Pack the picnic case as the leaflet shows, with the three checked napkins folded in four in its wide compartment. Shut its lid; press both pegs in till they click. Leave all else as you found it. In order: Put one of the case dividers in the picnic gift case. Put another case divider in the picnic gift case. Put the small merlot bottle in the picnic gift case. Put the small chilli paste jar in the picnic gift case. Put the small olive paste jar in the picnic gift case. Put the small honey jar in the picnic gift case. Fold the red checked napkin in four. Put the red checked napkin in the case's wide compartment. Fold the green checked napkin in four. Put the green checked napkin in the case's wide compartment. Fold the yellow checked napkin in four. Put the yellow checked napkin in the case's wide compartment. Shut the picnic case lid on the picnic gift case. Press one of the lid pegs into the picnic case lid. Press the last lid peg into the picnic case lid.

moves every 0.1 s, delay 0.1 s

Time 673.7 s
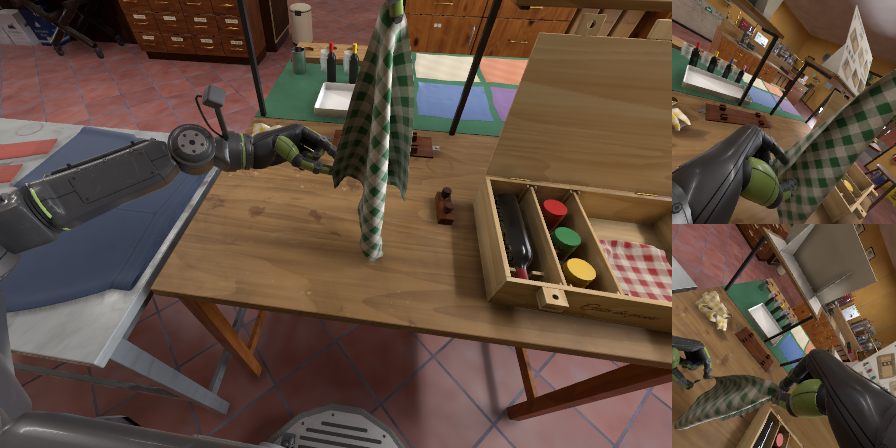C550 R515522353526597500500500600000t519541625i519551626m507545563r490543556l478542551e565499289 L496582355589531468466499406012t515472624i515434625m506457574r490460566l479461559e389569297 E508550

hold
L499499499
L498499500
L496500501
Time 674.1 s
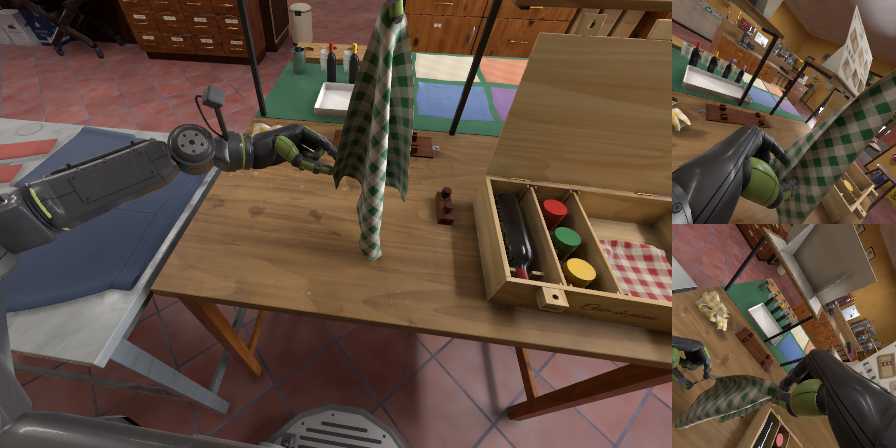C550 R515522353526597500500500600000t519541625i519551626m507545563r490543556l478542551e565499289 L496582355589531468466499406012t515472625i515434625m506457574r490460566l479461559e389569296 E508550

L495501501
L495502501
L495503501
L495504501
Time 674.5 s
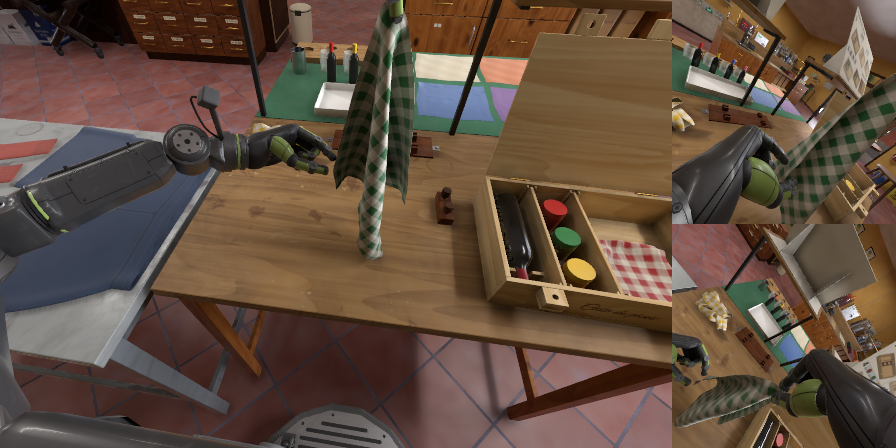C550 R515522353526597500500500600000t519541625i519551626m507545563r490543556l478542551e565499289 L494583356589531468466499406012t515472625i515434625m506457574r490460566l479461559e388570296 E508550

L495505501
L496505500
L497505500
L498505500
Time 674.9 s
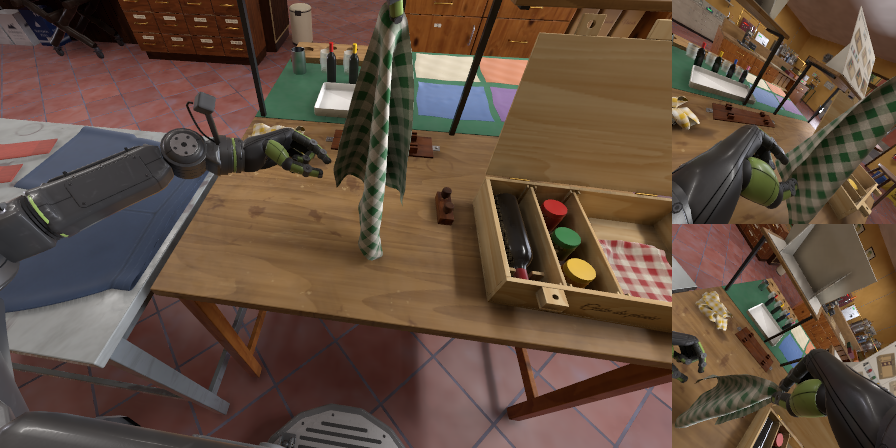C550 R515522353526597500500500600000t519541625i519551626m507545563r490543556l478542551e565499289 L491585357589531468466499406012t515472625i515434625m506457574r490460566l479461559e388571294 E508550

L498505500
L499503500
L500502499
hold
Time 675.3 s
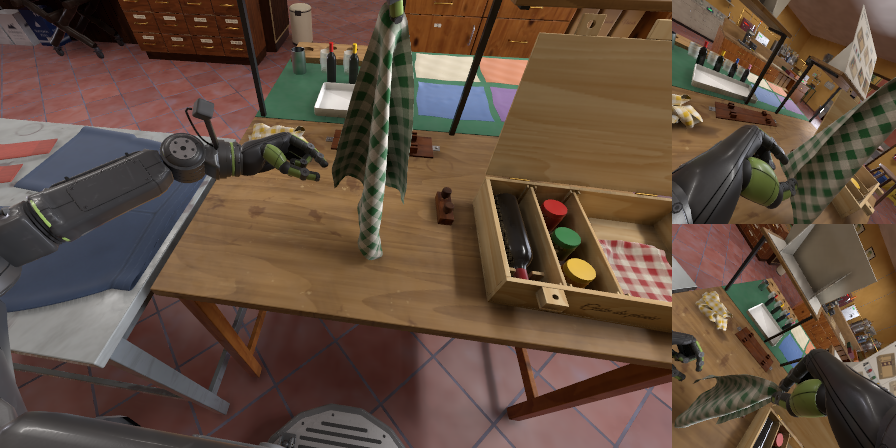C550 R515522353526597500500500600000t519541625i519551626m507545563r490543556l478542551e565499289 L490588358589531468466499406012t515472625i515434625m506457574r490460566l479461559e388573294 E508550

hold
hold
hold
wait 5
L499499498501499502500
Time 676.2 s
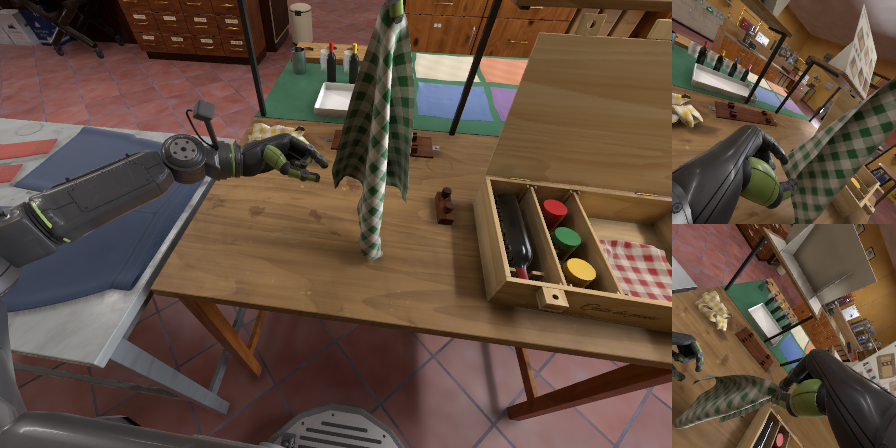C550 R515522353526597500500500600000t519541625i519551626m507545563r490543556l478542551e565499289 L490588358589531468466499406012t515472625i515434625m506457574r490460566l479461559e388573294 E508550

L498498497501497504500
L497498496501494506500
L497497495502493508500
L497497494502492509500
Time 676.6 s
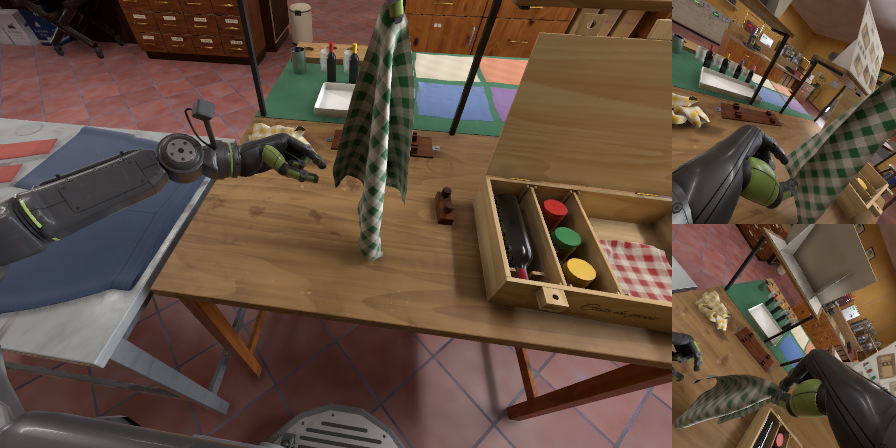C550 R515522353526597500500500600000t519541625i519551626m507545563r490543556l478542551e565499289 L489588357589536472471498404012t515472625i515434625m506457574r490460566l479461559e386569293 E508550

L497497494502491509500e492465498
L498497494502492509500e495463500
L499497494502492508500e499474500
L499498493501492508500
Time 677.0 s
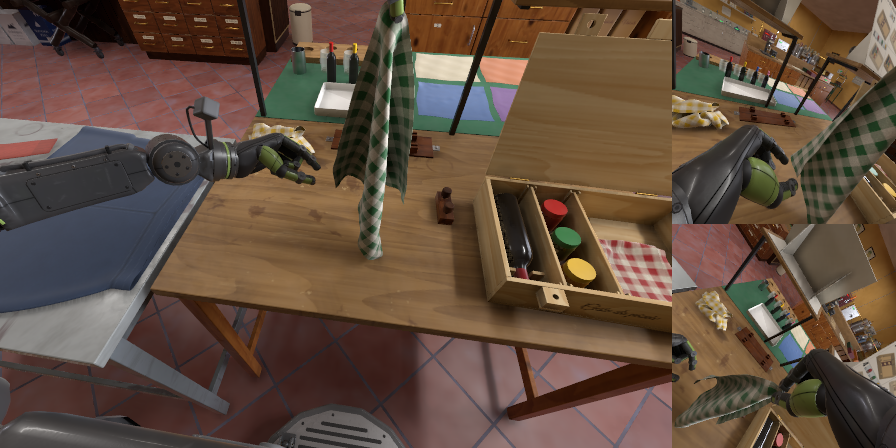C550 R515522353526597500500500600000t519541625i519551626m507545563r490543556l478542551e565499289 L487588355586549484483498402012t515472625i515434625m506457574r490460566l479461559e382555292 E508550

L500498493501491509500
L501500494501490508500
L502499494501488506500
L504500492500487504500
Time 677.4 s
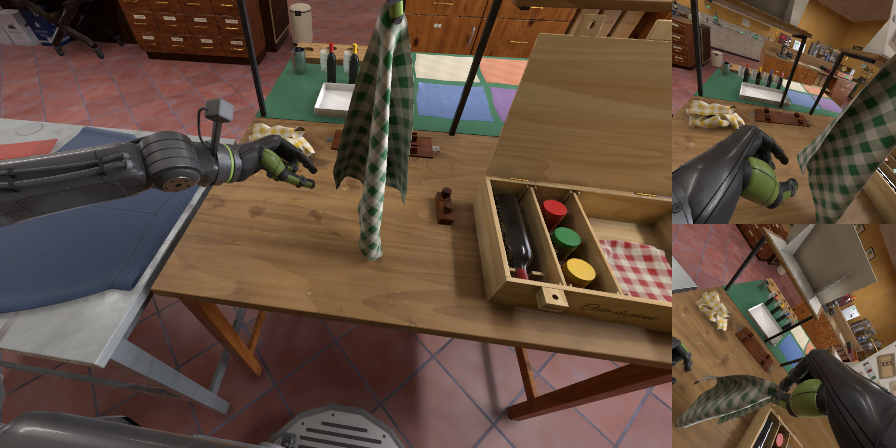C550 R515522353526597500500500600000t519541625i519551626m507545563r490543556l478542551e565499289 L486588353581559496496498400012t515472625i515434625m506457574r490460566l479461559e382553291 E508550

L507502491500487503500
L508503492500487503500
L509503492500487503500
L510503492499487503500
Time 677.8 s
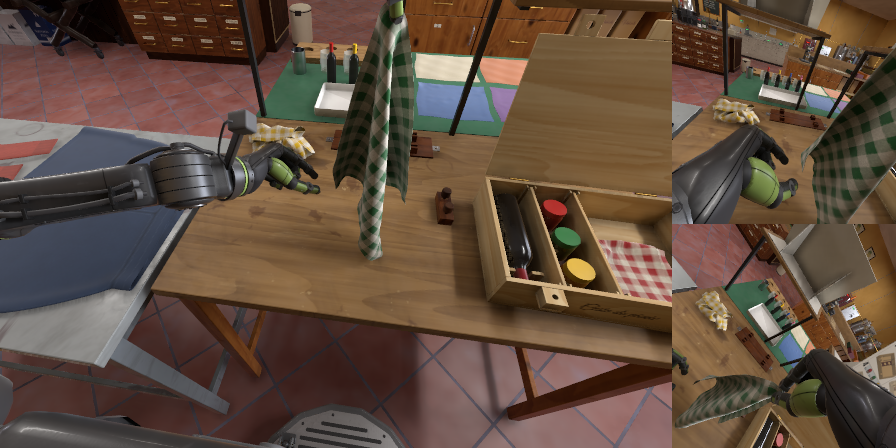C550 R515522353526597500500500600000t519541625i519551626m507545563r490543556l478542551e565499289 L488589351576563511516499401012t515472625i515434625m506457574r490460566l479461559e384557294 E508550

L510503492499487503500
L509503495500489503500e518504518
L509503498500492502500e518501516
L509502503500495501500
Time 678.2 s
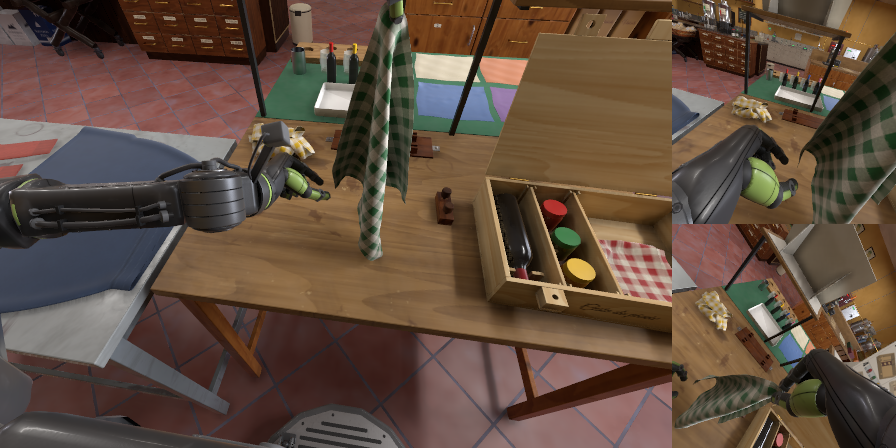C550 R515522353526597500500500600000t519541625i519551626m507545563r490543556l478542551e565499289 L492591349570567525534499406012t515472625i515434625m506457574r490460566l479461559e391560302 E508550

L508501507
L506501510
L506500511
L505500510
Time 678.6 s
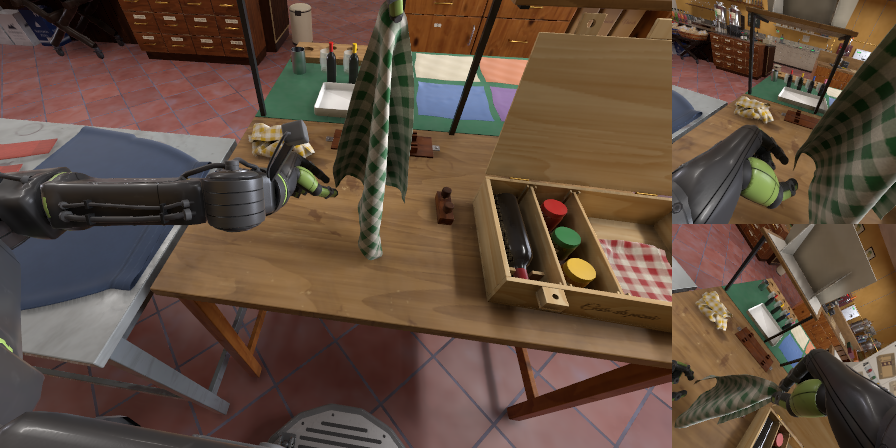C550 R515522353526597500500500600000t519541625i519551626m507545563r490543556l478542551e565499289 L495592352569567528538499407012t515472625i515434625m507457574r490460566l479461559e396560306 E508550

L504499508
L504499506
L503499505
L502499502
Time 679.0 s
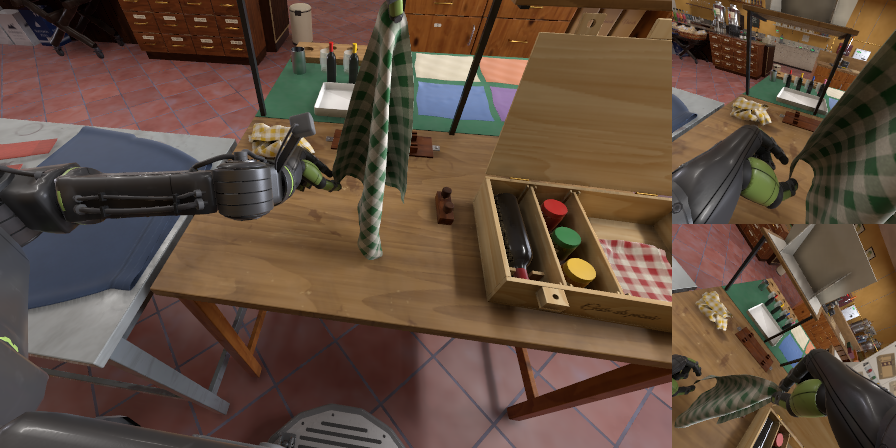C550 R515522353526597500500500600000t519541625i519551626m507545563r490543556l478542551e565499289 L497592356569567527538499407012t515472625i515434625m506457574r490460566l479461559e398561307 E508550

hold
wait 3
Lt500495500i500505500
hold
Lt500495500i500505500
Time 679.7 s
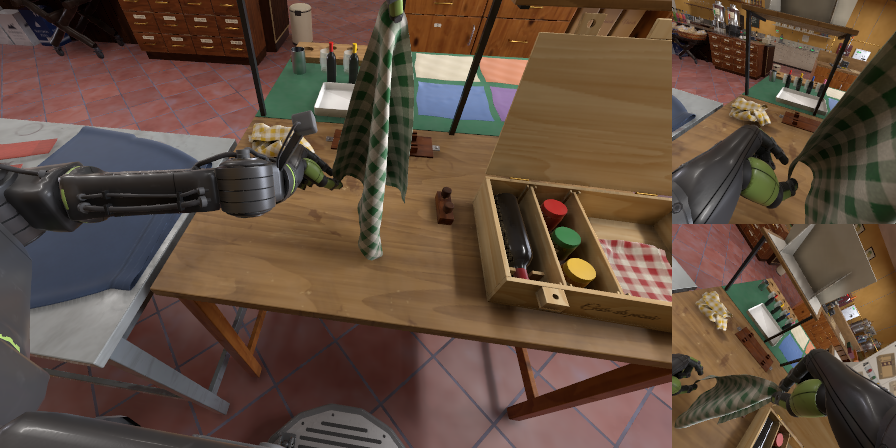C550 R515522353526597500500500600000t519541625i519551626m507545563r490543556l478542551e565499289 L497593357569567528538499407010t515471625i515435625m507457574r490460566l479461559e398561307 E508550

Lt500495500i501505500
Lt500495500i501505500
Lt499495500i500505500
Lt499495500i500505500
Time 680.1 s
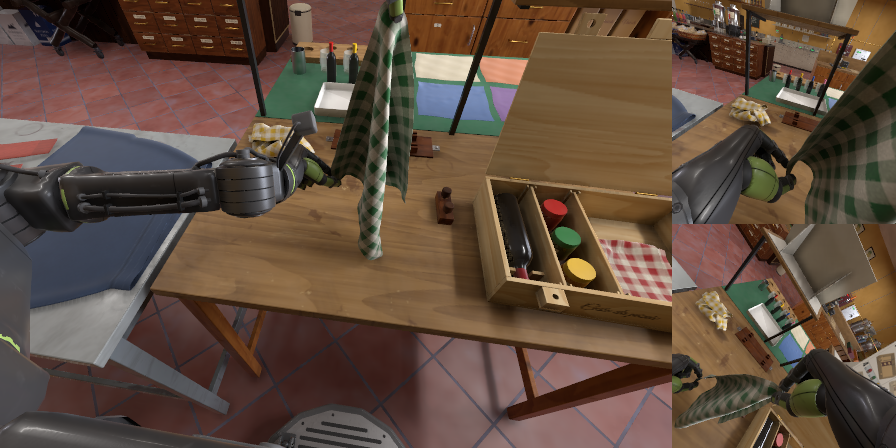C550 R515522353526597500500500600000t519541625i519551626m507545563r490543556l478542551e565499289 L497593357569567528538499407000t515465625i516442626m507457574r490460566l479461559e398561307 E508550

Lt500495500i501505500
Lt500495500i501506500
Lt500494500i501506499
Lt500493499i501507498
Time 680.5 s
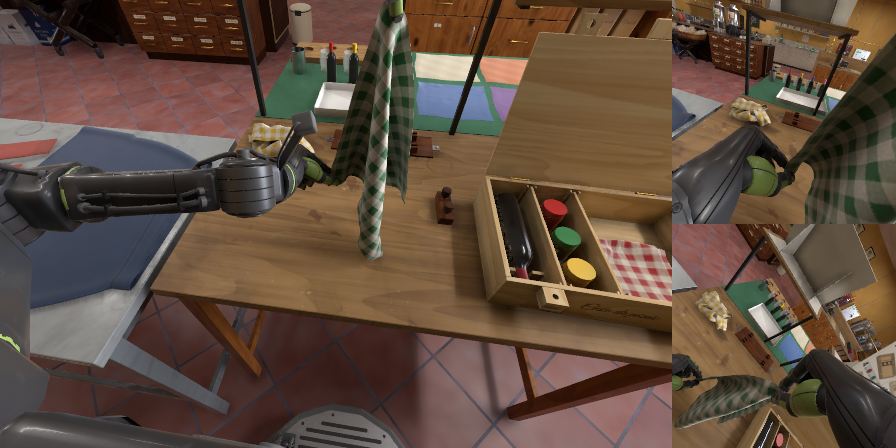C550 R515522353526597500500500600000t519541625i519551626m507545563r490543556l478542551e565499289 L497593357569567528538499407000t515461625i517446626m506457574r490460566l479461559e398561307 E508550

Li500504499
Lt501490496i501510497m500500499r500500499
Lt502484494i503516494m500500497r500500497l500500497
Lt503481492i504519492l501500497
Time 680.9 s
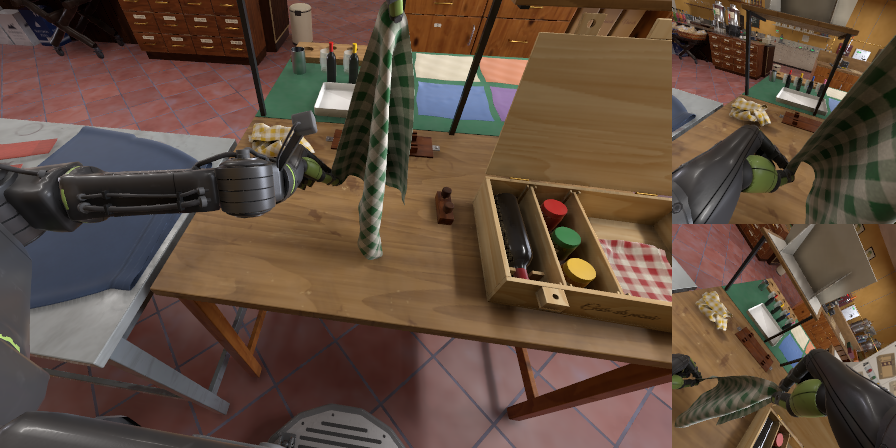C550 R515522353526597500500500600000t519541625i519551626m507545563r490543556l478542551e565499289 L497593357569567528538499407000t514460626i516447626m506457573r490460565l479461559e398561307 E508550

Lm500500497r500500497
Li502519492m500500497r500500497l501499498
Lt503481493m500500497l500500498
Lm500500497r500500497l500500498
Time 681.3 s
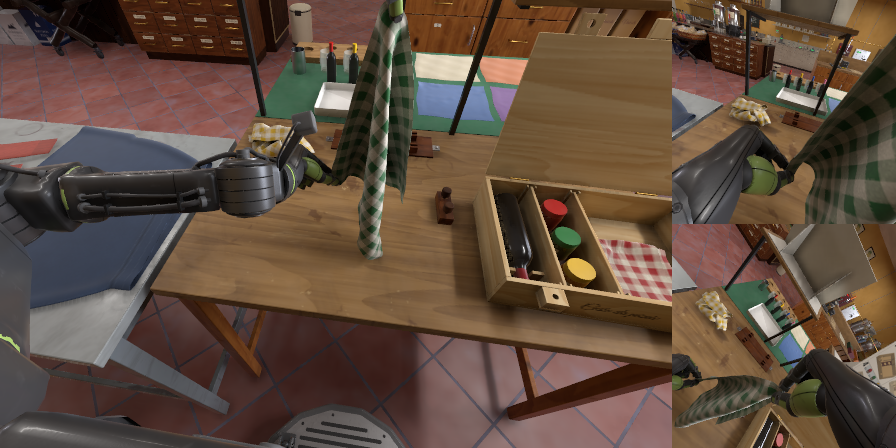C550 R515522353526597500500500600000t519541625i519551626m507545563r490543556l478542551e565499289 L497593357569567528538499407000t514460625i516448626m507457569r491460562l479460556e398561307 E508550

Lm500500497r500500497l500500498
Lm500500497l500499498
Lm500500497r499499498l500499498
Ll500499498
Lm500499498r500499498
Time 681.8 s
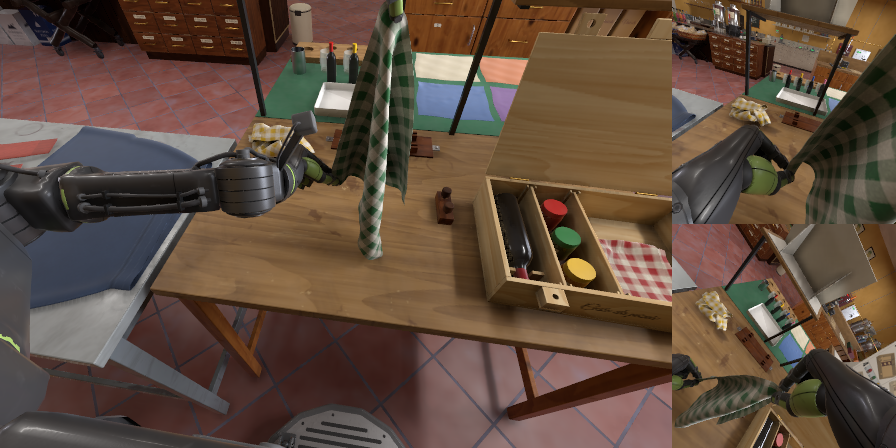C550 R515522353526597500500500600000t519541625i519551626m507545563r490543556l478542551e565499289 L497593357569567528538499407000t514460625i517448626m507456565r490460558l479459552e398561307 E508550

Lr500499499l500499499
Lm500499499
Lr500498499
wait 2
R503500498500501501500 L497497501500501501500
R504500498500501502500 L492494503499503503500
R507501499500502503500 L487491506499505505500
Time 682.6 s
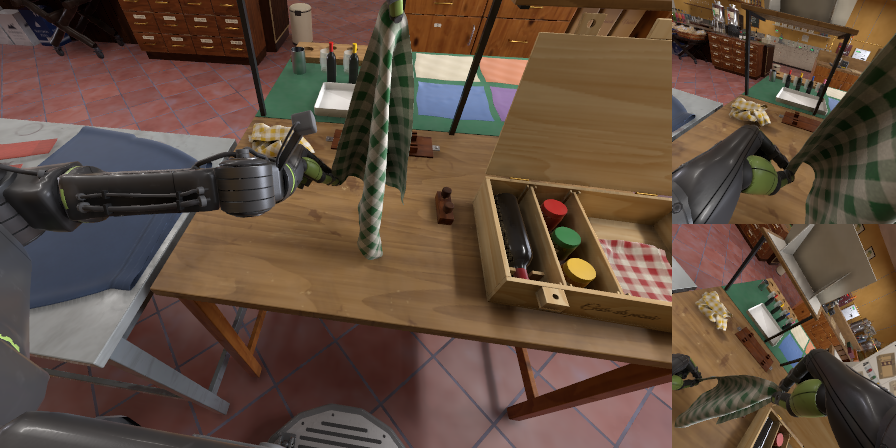C550 R515522353526597500501500600000t519541625i519551626m507545563r490543556l478542551e565499289 L496592357569568527537499407000t514460625i517448626m507455563r490457556l478458551e398560307 E508550

R509502499500503504500 L484488507499506505500
R509503498501503504500 L483487508499507506500e486482490
R509503498501502504500e511501498 L484487508498507506500
R510504498500502504500 L486487508498507506500
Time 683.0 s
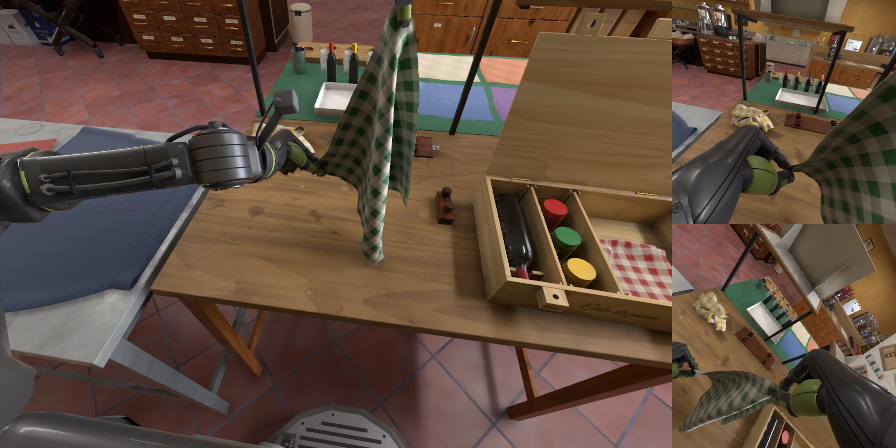C550 R518523352520598499504500600000t519541625i519551626m507545563r490543556l478542551e569500288 L489588360565573520529500404000t514460625i517448626m507455563r490457556l478458551e392554303 E508550

R510504499500503504500 L486486508499507506500
R509505499500503504500 L487486508499507506500
R509505499500503504500 L489485509499507506500
R509505498501503504500 L491485508499507506500
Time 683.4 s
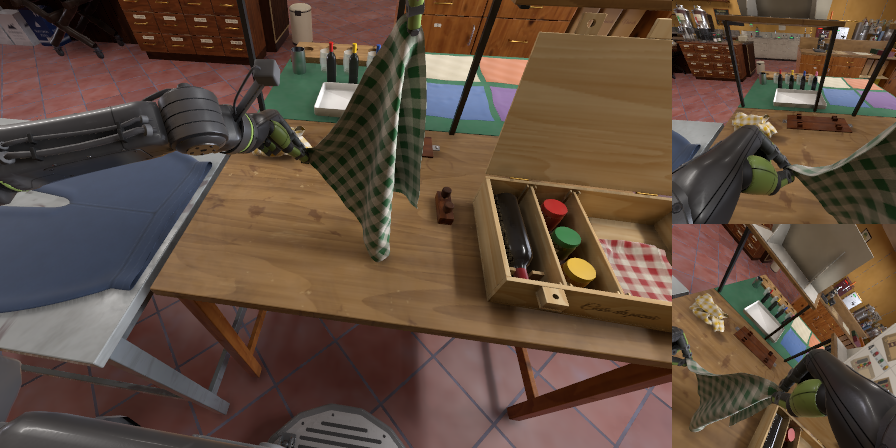C550 R521526353514599499508500600000t519541625i519551626m507545563r490543556l478542551e574501288 L482583364560579512519500402000t514460625i517448626m507455563r490457556l478458551e389549300 E508550

R510505498501504505500 L491485507499507506500
R510506498501504505500 L492484508500507506500
R510507499501504504500 L493484509500507506500
R510507499501504504500 L494483509500507506500
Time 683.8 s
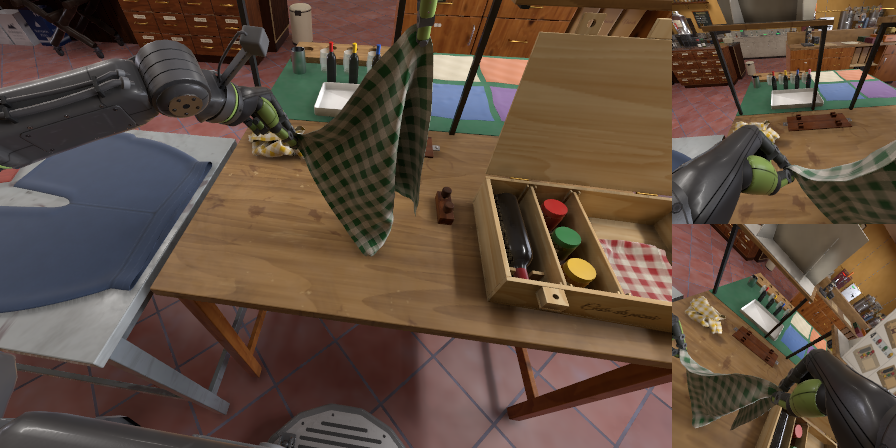C550 R525528353508600499513500599000t519541625i519551626m507545563r490543556l478542551e580503287 L478577368554584504508500400000t514460625i517448626m507455563r490457556l478458551e389545300 E508550

R511508499501504504500 L494483509500507506500
R511509499501504504500 L494482509500507506500
R510509499500504504500 L495482508501507507500
R509509498500504504500 L497483508501507507500
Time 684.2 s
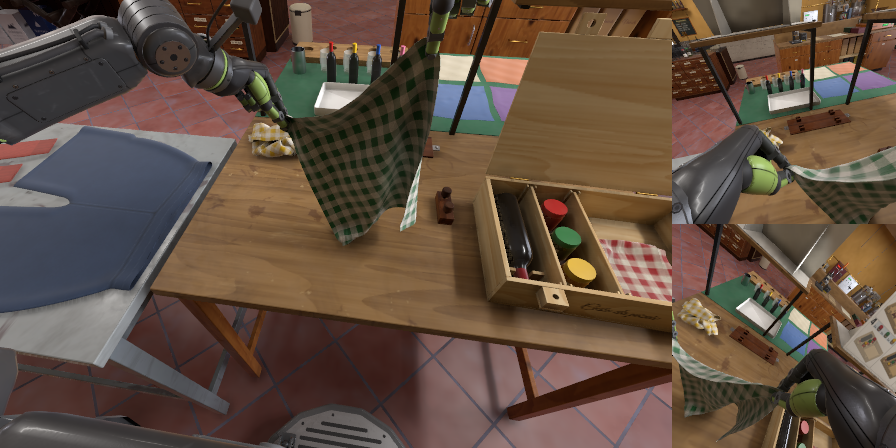C550 R529532353501600500519499598000t519541625i519551626m507545563r490543556l478542551e586506287 L474570372546589499497500400000t514460625i517448626m507455563r490457556l478458551e391541301 E508550

R509509498501504504500 L498484507500506506500
R509509499501504504500 L499485506500506506500e510489506
R508509499501504504500 L500485505501507506500
R508509499502504504500e510504497 L501486505502507505500
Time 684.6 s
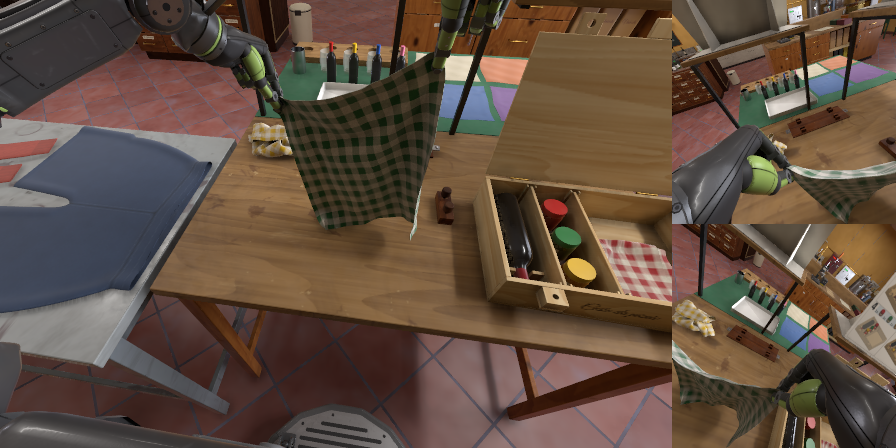C550 R532537353495600501525500597000t520541625i519551626m507545563r490543556l478542551e590509286 L472564376537593495487500401000t514460625i517448626m507455563r490457556l478458551e395537304 E508550

R507510499502504504500 L501486505502507505500
R507509499501504504500 L501486505502507506500
R506510499501504504500 L501487504502507506500
R506510499502504504500 L502488504502507505500
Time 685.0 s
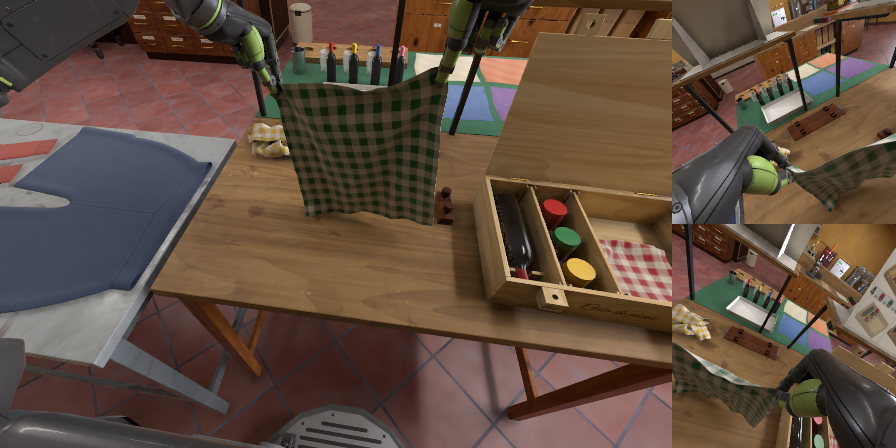C550 R535542353489599504531500595000t520541625i519551626m507545563r490543556l478542551e595511285 L472559379528596494477501403000t514460625i517448626m507455563r490457556l478458551e399534307 E508550

R506510499502503504500 L501488503501506505500
R506511499501503504500 L501487503501506505500
R505510499501504503500 L502488502502507505500
R504507499501503502500 L501492501502505504500
